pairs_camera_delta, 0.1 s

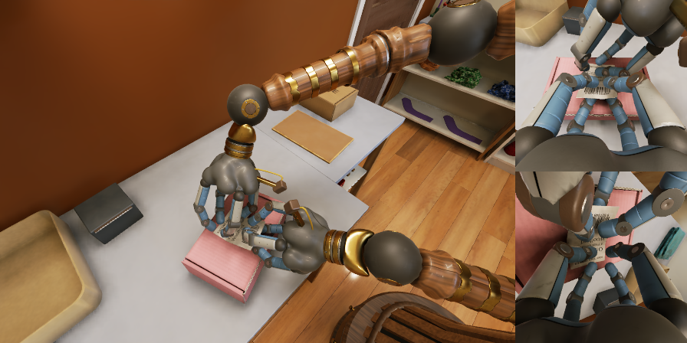R -83 126 568, -23 91 35, -90 -6 -42, 29, tips 0 -24 178, 25 0 179, 0 25 178, -24 -1 179. L -8 138 552, -79 0 62, 1 -100 1, 20, tips 0 19 177, 20 0 177, 0 -21 178, -20 0 179. Base. Camera 623, -1 -64 -77

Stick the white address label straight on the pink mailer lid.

R: position x=+1 y=+2 z=+4 grip=+7 thumb thumb_x=+0 thumb_y=-7 thumb_z=+4 index index_x=+0 index_y=+0 index_z=+0 middle middle_x=+0 middle_y=+0 middle_z=+0 ring ring_x=-5 ring_y=+0 ring_z=+2 | L: position x=+0 y=+2 z=-1 rotation rx=-0.1 ry=+0.0 rz=-0.1 grip=+8 thumb thumb_x=+0 thumb_y=+2 thumb_z=+1 index index_x=+2 index_y=+0 index_z=+1 middle middle_x=+1 middle_y=-7 middle_z=+1 ring ring_x=-2 ring_y=+0 ring_z=+0 | base forward=+0 left=+0 turn_left=+0.0
